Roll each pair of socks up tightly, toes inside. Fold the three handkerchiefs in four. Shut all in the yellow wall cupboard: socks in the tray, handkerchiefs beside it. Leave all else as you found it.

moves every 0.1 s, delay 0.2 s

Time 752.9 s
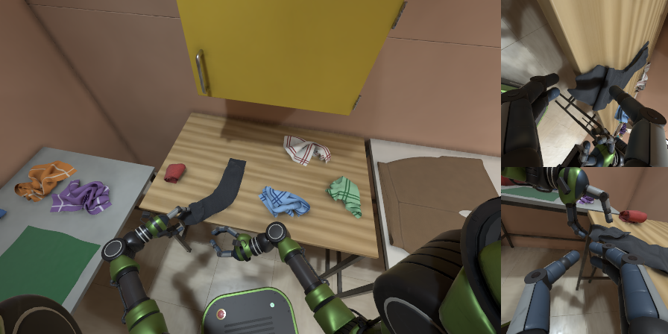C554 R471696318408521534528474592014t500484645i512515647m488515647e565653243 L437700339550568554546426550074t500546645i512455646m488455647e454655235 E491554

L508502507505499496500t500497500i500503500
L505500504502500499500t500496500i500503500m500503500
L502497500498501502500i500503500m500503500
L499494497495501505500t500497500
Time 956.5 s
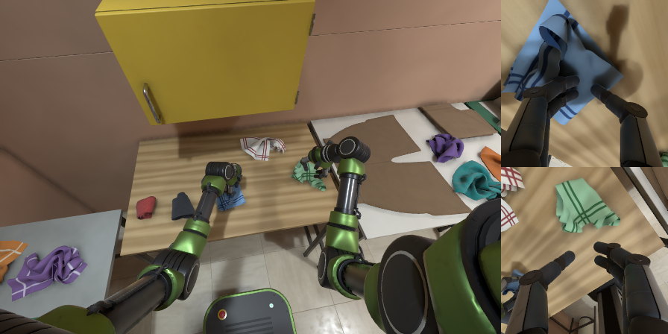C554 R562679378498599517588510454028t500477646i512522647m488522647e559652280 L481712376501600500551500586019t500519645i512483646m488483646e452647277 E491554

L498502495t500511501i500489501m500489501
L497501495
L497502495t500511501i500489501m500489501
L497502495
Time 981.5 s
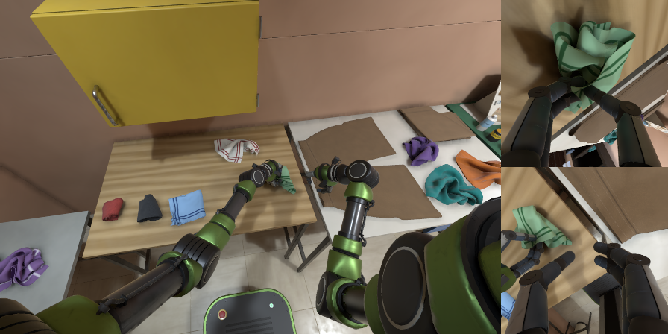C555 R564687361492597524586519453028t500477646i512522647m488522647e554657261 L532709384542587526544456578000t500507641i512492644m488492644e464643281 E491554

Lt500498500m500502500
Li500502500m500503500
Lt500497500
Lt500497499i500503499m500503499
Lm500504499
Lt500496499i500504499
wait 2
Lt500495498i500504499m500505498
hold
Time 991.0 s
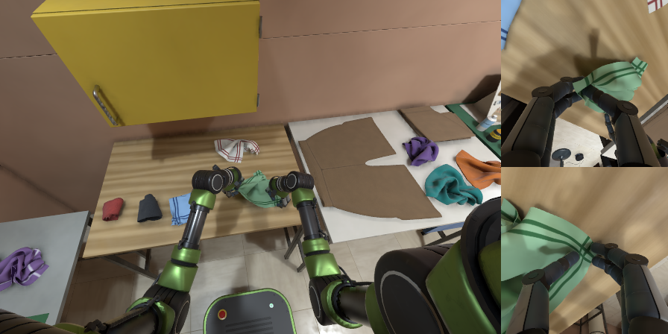C555 R528715358500600500578500437014t500485643i512516645m488516645e551657261 L484693360509598518570481569000t500505643i512494645m488494645e447656255 E491554

Ri500498500m500498500
R500501500t500499501i500500501
R500501500t500498502m500501502
Rt500497502i500502502m500502502
R500502499
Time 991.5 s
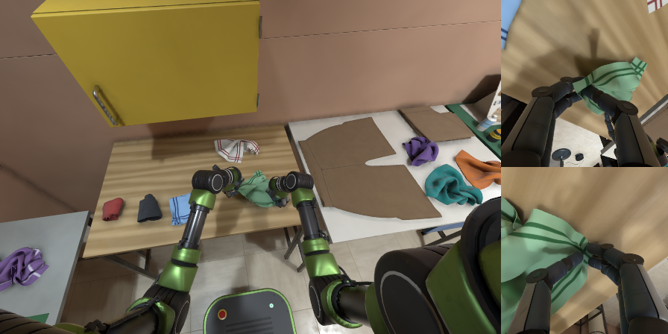C555 R528715358500600500578500437005t500489643i512511644m488512644e551657261 L484693360509598518570481569000t500505643i512494645m488494645e447656255 E491554

hold
R500502499t500497501i500502501m500502501
Ri500503501m500503501
R499502500t500500501i500500501m500500501
Rt500504499i500497500m500497500
Rt500506498i500495499m500495499
Rt500506498m500494498
Ri500496499
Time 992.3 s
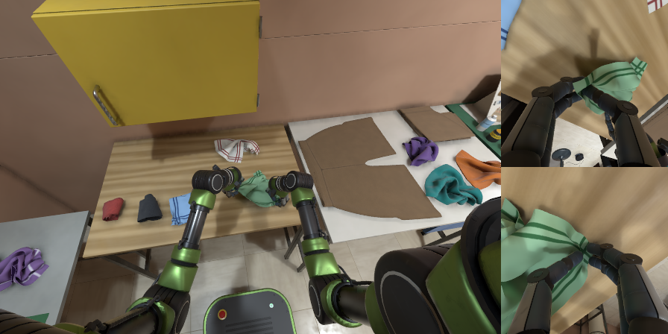C555 R528715358500600500578500437004t500490644i512511645m488512646e550657261 L484693360509598518570481569000t500505643i512494645m488494645e447656255 E491554

Rt500503499m500496499
R499501499i500498500
hold
R499501499t500502500
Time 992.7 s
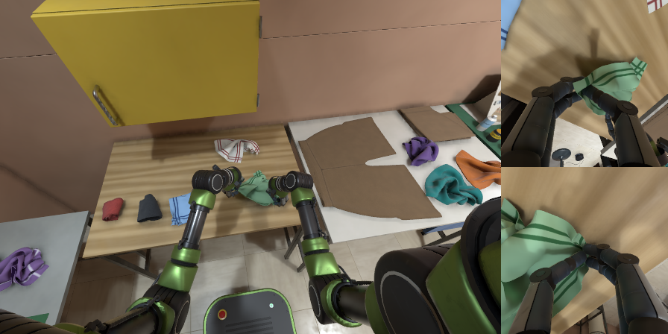C555 R527715358500600500578500437000t500494642i512506644m488508644e550657261 L484693360509598518570481569000t500505643i512494645m488494645e447656255 E491554

Ri500499500m500498500
R499502500
Rt500503499i500498500m500497499
hold
R500502499
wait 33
R500496499501499500500 L499498499
R499489499 L498496499
R499482499502499501500m500497499 L497494499501500501500
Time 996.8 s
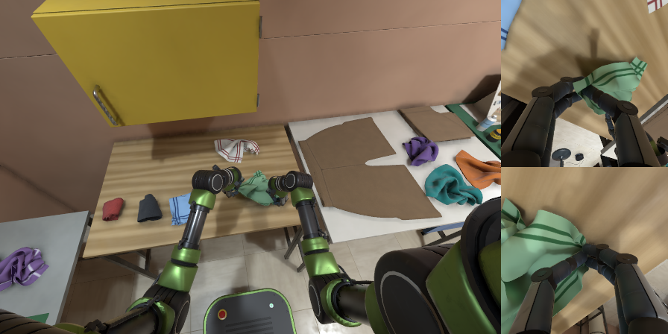C555 R527715359500600500578500437000t500495642i512505644m488507644e550657262 L484693360509598518570481569000t500505643i512494645m488494645e447656255 E491554

R498477499503499501500i500497499 L497492498
R498475499504499501500 L497491498501500502500
R498474499504499501500t500496503i500501502m500502502 L497490498
R498480499t500498503i500500502m500500502 L497492499
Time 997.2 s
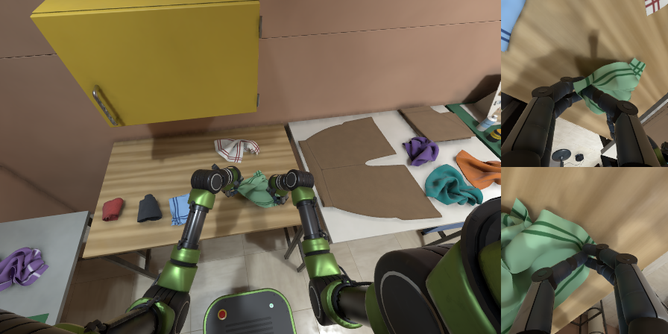C554 R527711360500600502579501438000t500496642i512505644m488506644e551658262 L483692362508598519570481569000t500505643i512494645m488494645e447657256 E491554

Rt500499503i500499502m500500502
Rt500501501m500497501
Rt500502499i500498499m500499500
Rt500506497i500495497m500496498
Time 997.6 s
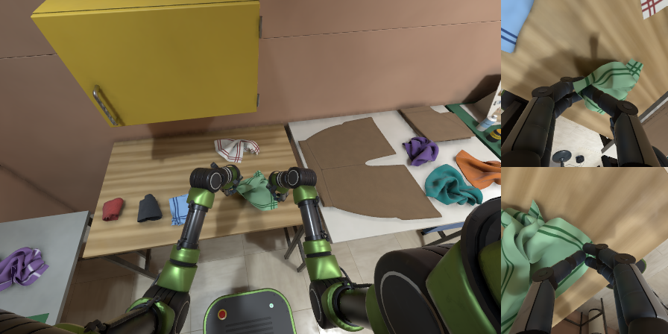C555 R526704359499600506579504439000t500494645i512506647m488507646e551658259 L482689360507598519570481569000t500505643i512494645m488494645e447656255 E491554

Rt500510496i500492497m500493497
Rt500506497i500494498m500495498
Rt500501500i500498500m500499500
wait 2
R500499498500498500500
R500499497500495500500
R499499496499492500500t500500499i500500499m500501500
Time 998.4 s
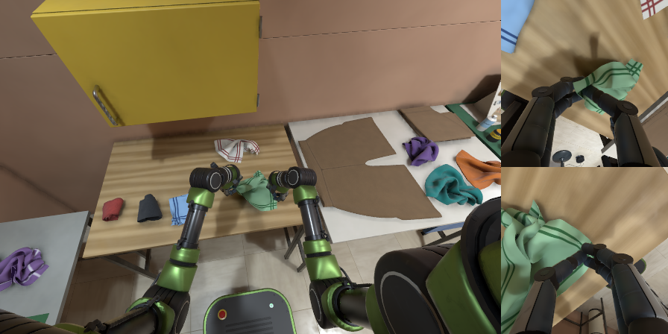C555 R526704358499600506579504439000t500495645i512504647m488505646e551658259 L482689360507598519570481569000t500505643i512494645m488494645e447656255 E491554

R499500495499490499500t500498500i500502500m500502500 L499500499
R498500495499489499500t500491500i500508500m500508500
R498500495499488499500t500495501i500505501m500504501 L499500498
R496499495499487500500t500491500i500509500m500508500 L499500498501500499500
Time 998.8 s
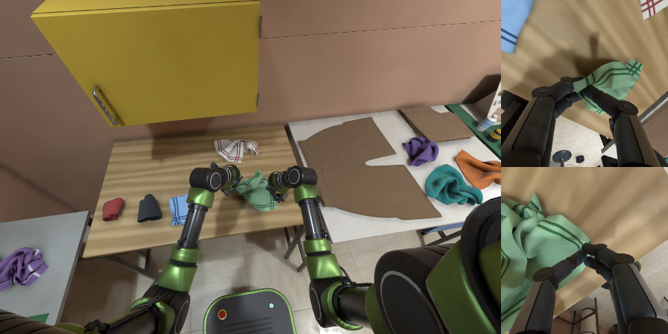C555 R526704357499600505584503446000t500494645i512505646m488506646e551658260 L482689360507598519570481569000t500505643i512494645m488494645e447656255 E491554

R496499495498486500500t500496500i500504500m500503500
R495500495498486499500t500493500i500507500m500507500 L499501498
R495501495498486499500t500497500i500504500m500504500 L500501498
R494501495498486499500t500495500i500506500m500506500 L500502498
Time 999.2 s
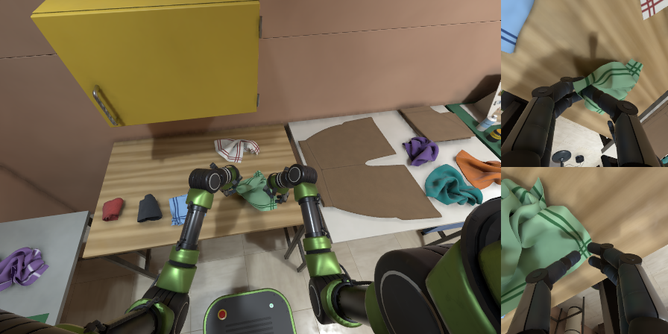C555 R525704356499600503591502459011t500485645i512513647m488513646e551657261 L482690360508598520570480569000t500505643i512494645m488494645e446656254 E491554

R494501496498486500500 L500502498
R494501496499487500500t500495500i500505500m500505500 L500502498500500499500
R494502496499488500500 L500502498
R494506496t500496500i500504500m500504500 L500503497
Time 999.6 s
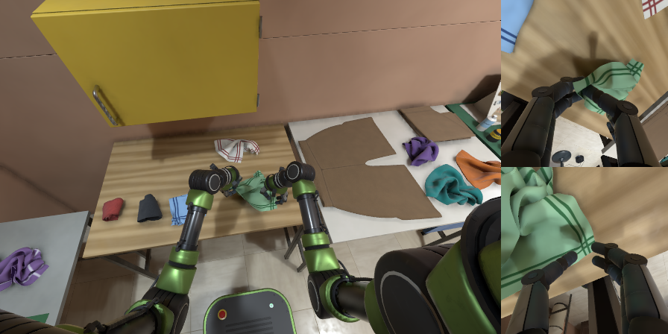C555 R523705355500600501597501474022t500480645i512519647m488519646e550657264 L482690359508598520570480569000t500505643i512494645m488494645e446656253 E491554

R493510497 L500505497
R493514497 L500506496
R493515497 L500506496
R495512497 L500505497
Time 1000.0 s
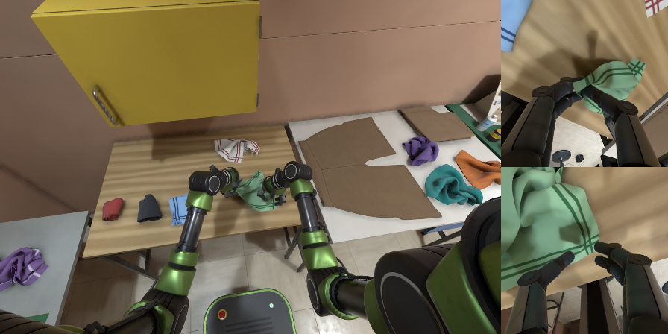C555 R521707354500600500598500483030t500476645i512523647m488523646e550657265 L482692359509598520570480569000t500505643i512494645m488494645e446656252 E491554

hold
R499502499
hold
hold
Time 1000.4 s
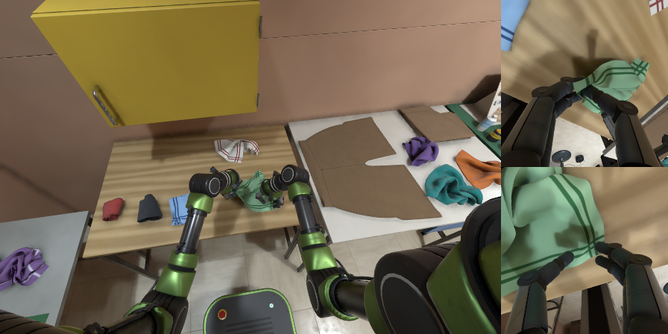C555 R520711353500600500598500483031t500476645i512523647m488523646e550657265 L482693358509598520570480569000t500505643i512494645m488494645e446657252 E491554

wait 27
R500502499500498499500
R500505500500496499500
R501508501500494500500
R501508501500494500500
R501506501
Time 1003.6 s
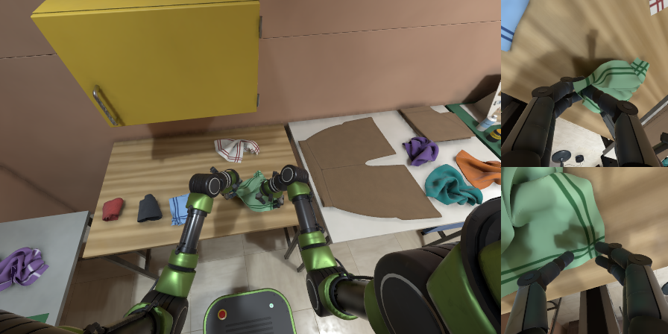C555 R520712353500600500599500485031t500476645i512523647m488523646e550657265 L482693358509598520570480569000t500505643i512494645m488494645e446657252 E491554

hold
R500500499500499500500
hold
hold
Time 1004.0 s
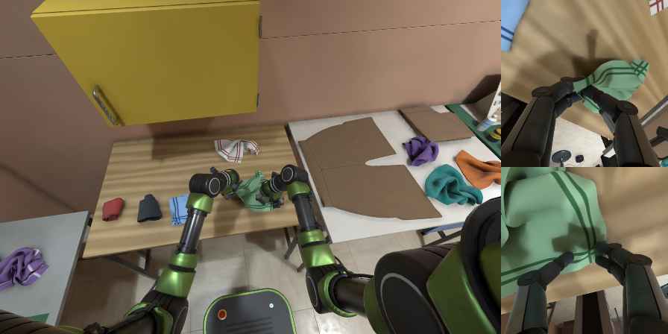C555 R520714354500600500599500490031t500476645i512523647m488523646e549657267 L482693358509598520570480569000t500505643i512494645m488494645e446657251 E491554

hold
R500500499
R500501499
R500502499
R500502499
R500503499
hold
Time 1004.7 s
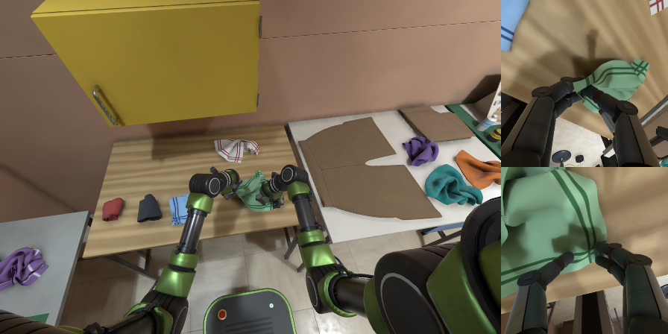C555 R520714354500600500599500490031t500476645i512523647m488523646e549657267 L482693358509598520570480569000t500505643i512494645m488494645e446657252 E491554

R500503499
hold
hold
R499502499t500505499i500497500m500497500
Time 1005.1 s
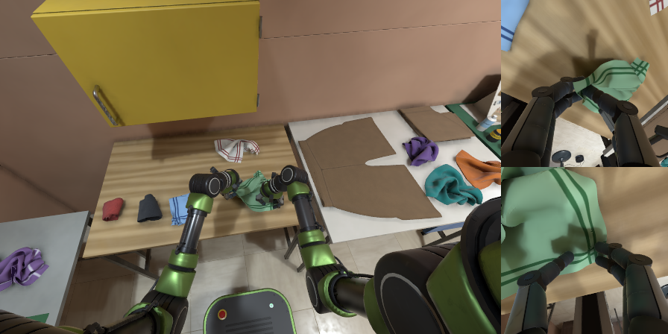C555 R520715354500600500599500490030t500476645i512523646m488523646e549657267 L482693358509598520570480569000t500505643i512494645m488494645e446657252 E491554

Rt500509497i500493498m500493498
Rt500513496i500490498m500491498
R499501499t500508498i500493499
Rt500507498i500494499m500494499
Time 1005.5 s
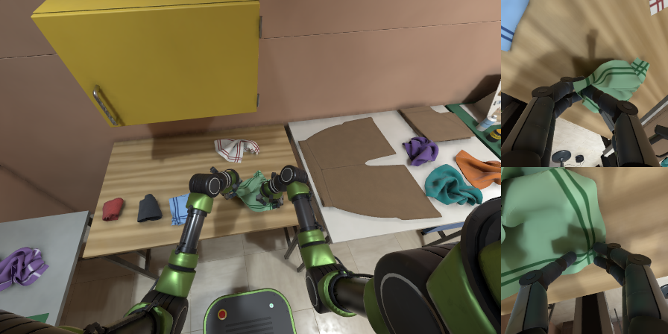C555 R520715354500600500599500490021t500482643i512519645m488519645e549657267 L482694358509598520570480569000t500505643i512494645m488494645e446657252 E491554

R499501499i500496499m500495499
Rt500501500i500498500m500498500
R499501499t500498502i500500501m500501501
R499501499t500496503i500502502m500503502
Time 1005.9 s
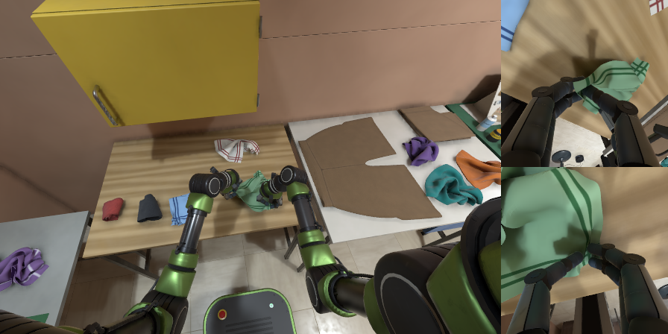C555 R520715354500600500599500490005t500490641i512512644m488512644e549657267 L482693358509598520570480569000t500505643i512494645m488494645e446657252 E491554

Rt500496503i500503502
R500502499
hold
R500503499t500497501m500502501
R499502499t500496502i500504502m500504502
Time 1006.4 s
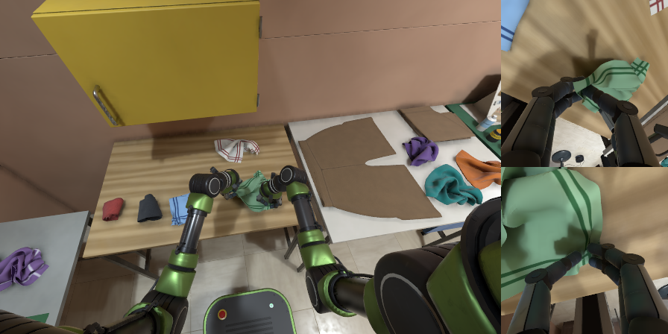C555 R519715354500600500599500490009t500487644i512513645m488513645e549657267 L482694358509598520570480569000t500505643i512494645m488494645e446657252 E491554

Rt500500501i500501501m500501501 L500499499
R499502499t500504499i500498500m500498500
Rt500507498i500495499m500495499
Rt500507497i500494498m500494498
R499501499t500507497i500494498m500494498
Rt500506498i500495499m500495499
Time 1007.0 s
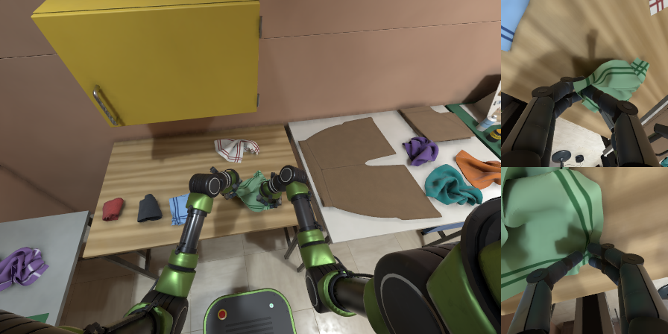C555 R519715354500600500599500490005t500490643i512512645m488512645e549657267 L482693358509598520570479569000t500505643i512494645m488494645e446657252 E491554

R498501499
Ri500495499
R499502499t500506497m500495498
Ri500494498
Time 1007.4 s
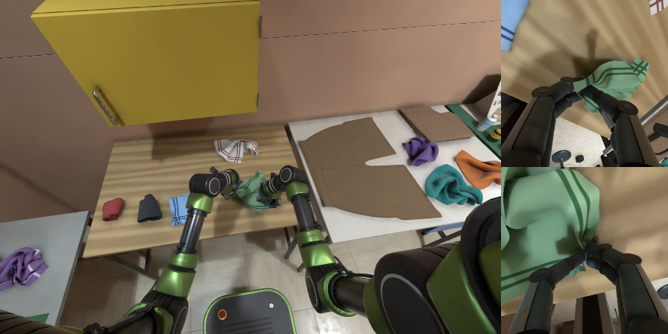C555 R519715354500600500599500490000t500493643i512509644m488509644e549657267 L482693358509598520570480569000t500505643i512494645m488494645e446657252 E491554

hold
hold
R499502499
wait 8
R500497499501500500500 L499499499
R501491499501501500500 L499498499
R501485500502502500500 L499497499501500501500
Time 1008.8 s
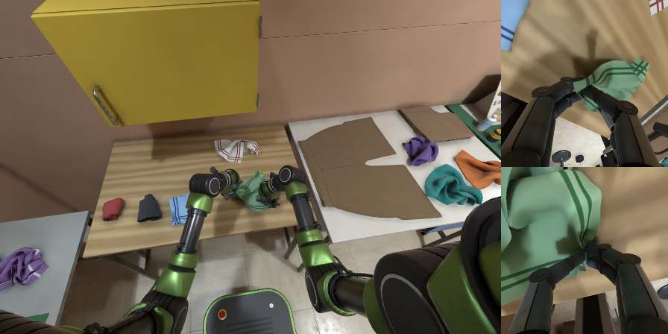C555 R518715354500600500599500490000t500493643i512509644m488509644e549657267 L482693358509598520570480569000t500505643i512494645m488494645e446657252 E491554

R501481501502502501500 L499496499
R501479501503502501500 L498495498
R501477502503503501500 L498494498500500501500
R500476502503504500500 L497494499500500501500
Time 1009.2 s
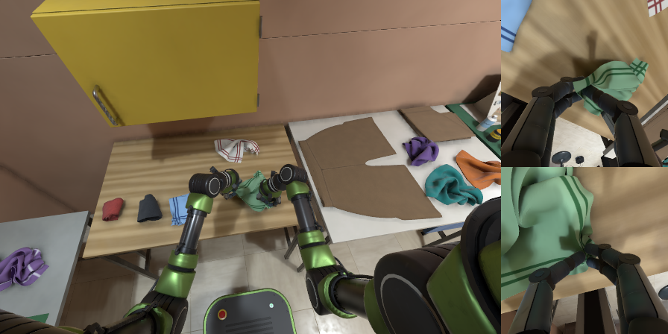C554 R519711356500600502599500488000t500493643i512508644m488509644e550657268 L482693360508597521570480568000t500505643i512494645m488494645e446657253 E491554

R500475503504505501500 L497493499501500502500
R499474503504505501500 L496491498
R499474504505506501500 L496490497502500502500
R499473504505506501500 L496489496
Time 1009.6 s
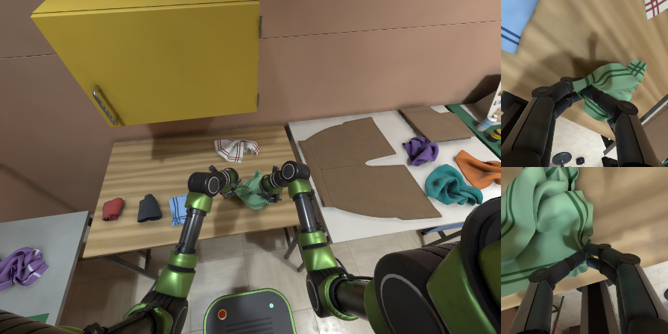C555 R519703356499600506599502484000t500493643i512508644m488509644e550657265 L481691358507597521570480568000t500505643i512494645m488494645e446657251 E491554

R499472503506507501500 L496488496502499502500
R500471503506506501500 L495486497
R500471502506506501500 L495484497502499502500
R499470502506505502500 L495482497502500502500
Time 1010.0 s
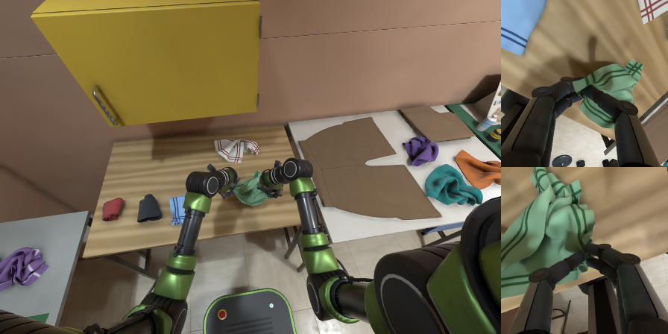C555 R519694357499599512597504477000t500493643i512508644m488509644e550657263 L479687357505597523570480568000t500505643i512494645m488494645e446657250 E491554

R498470502506505502500 L495480497503500503500
R498469501506505502500 L495478497503500503500
R498469500506505501500 L495475497503499503500
R497469500506505501500 L494474496503499503500
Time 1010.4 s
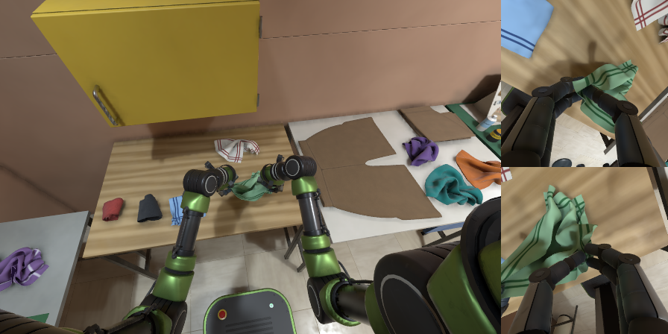C555 R518684358498598519595508471000t500493643i512508644m488509644e550657262 L478681357502597526571480568000t500505643i512494645m488494645e445657250 E491554

R497470500507505502500 L494473497503499503500
R497470500507505502500 L494473496
R497471499507505502500 L494473496503500502500
R497471498507504502500 L494474496504500502500
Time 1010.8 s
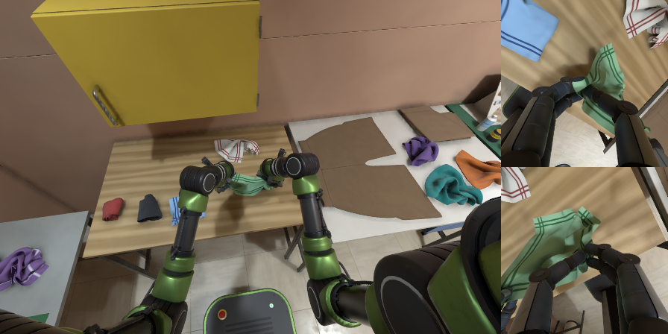C555 R517674359497597526594512467000t500493642i512508644m488509644e550657261 L476673356499596529571480568000t500505643i512494645m488494645e446657250 E491554

R497471497507503502500 L494474496506500502500
R497472497508503502500 L495474495508501502500
R497472496508502502500 L495475495508501502500
R497474496508502501500 L495475494508501502500
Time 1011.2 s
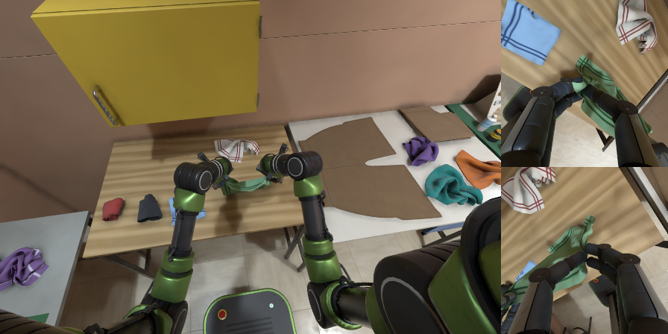C555 R517665359496594534592517463000t500493642i512508644m488509644e550658260 L474664355497594534571478567000t500505643i512494645m488494645e446657250 E491554

R497475495508502501500 L495475495508501501500
R497476495508502501500 L495476495508501501500
R497477494507502502500 L495477495507501501500
R497478494507502502500 L495478495507501501500
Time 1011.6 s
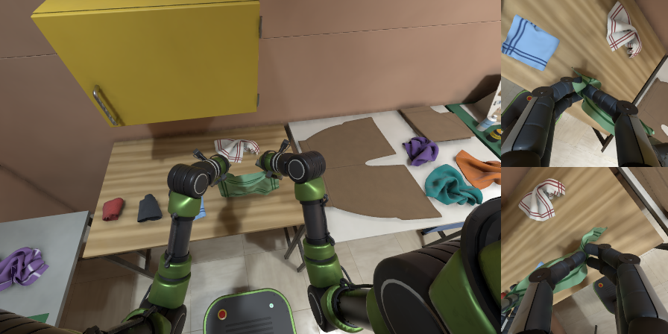C555 R516656358496591542590521463000t500493642i512508644m488509644e550658259 L472656354496590542572473564000t500505643i512494645m488494645e445657248 E491554

R497479495506502502500 L495478495506501501500
R497481495506502501500 L496479495506501501500
R498483495505501501500 L496482495505500501500
L498488497504500501500
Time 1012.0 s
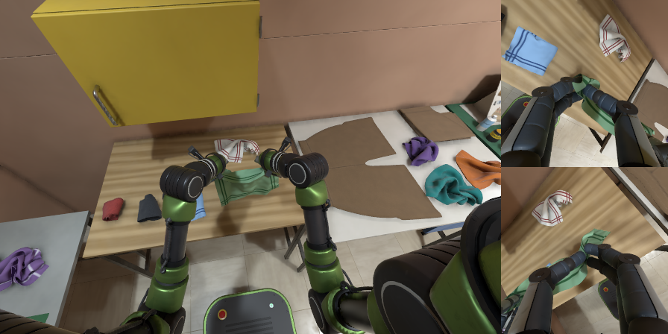C555 R515649357495587549589526463000t500493642i512508644m488509644e550658257 L471649353496587549573469561000t500505643i512494645m488494645e445657247 E491554

R499494497 L499493498
R500497498501500500500
R500499499
hold
